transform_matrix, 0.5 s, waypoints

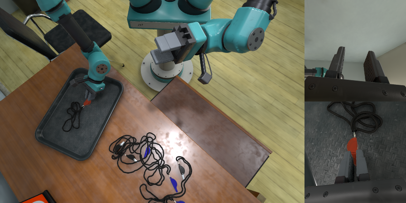R 633 -356 140, 58 -40 -71, -57 -82 -1, 9. L 650 2 564, 49 -84 23, 1 26 96, 40. Camera 900 29 907, -33 -9 -94, -10 99 -6
right matrix: 0.580 -0.574 0.578 0.633 -0.414 -0.819 -0.398 -0.356 0.701 -0.009 -0.713 0.140; gripper: 0.009
left matrix: 0.873 0.006 0.488 0.650 0.470 0.262 -0.843 0.002 -0.133 0.965 0.226 0.564; gripper: 0.040

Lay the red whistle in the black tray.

right matrix: 0.576 -0.573 0.583 0.633 -0.410 -0.819 -0.400 -0.356 0.707 -0.009 -0.707 0.138; gripper: 0.031
left matrix: 0.872 0.003 0.489 0.649 0.471 0.262 -0.842 0.002 -0.131 0.965 0.227 0.564
